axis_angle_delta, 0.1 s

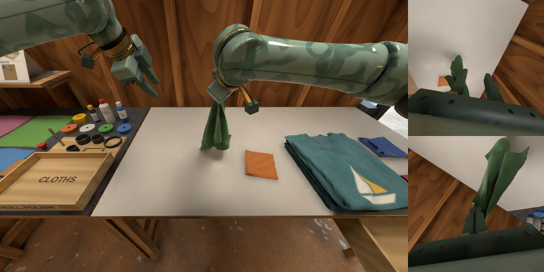R 613 -66 1123, 76 -4 -64, -44 70 -56, 2. L 606 150 1145, 44 -26 -86, 89 0 46, 39. Base. Head 0 40. Camera 180 0 1312, 76 0 -65, 0 -100 0

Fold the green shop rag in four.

right position: 0.0 -0.8 1.6; rotation: -0.51 0.86 0.09 5.9; gripper: 0.3
left position: -1.3 -0.8 -1.0; rotation: -0.79 -0.05 0.62 8.9
base: 0.0 0.0 0.0
